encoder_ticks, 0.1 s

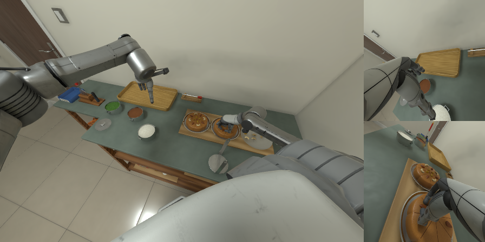R joints -25 56 3 122 59 -51 -11, 398 -482 851, -1 0 -100, 90 43 -1, 5, tips 17 36 122, 18 66 124, 7 48 72, -11 46 64. L joints 90 20 -71 76 -125 81 -105, 663 -121 1090, 0 0 -100, -100 0 0, 104, tips 9 10 133, 25 -112 135, 7 -113 135, -11 -113 131. Torso joints 811. Base. Camera 122 -38 1503, 56 -29 -78, -46 -89 0
1768,2680,2081,3432,2715,1465,1923,5,17,36,122,18,66,124,7,48,72,-11,46,64,3069,2276,1237,2912,621,2973,858,104,9,10,133,25,-112,135,7,-113,135,-11,-113,131,811,0,0,2048

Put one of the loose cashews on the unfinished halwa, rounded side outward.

1764,2689,2092,3444,2722,1459,1932,5,18,36,122,18,66,124,7,48,78,-11,45,70,3069,2277,1237,2912,621,2973,859,104,9,10,133,25,-112,135,7,-113,135,-11,-113,131,811,0,0,2048
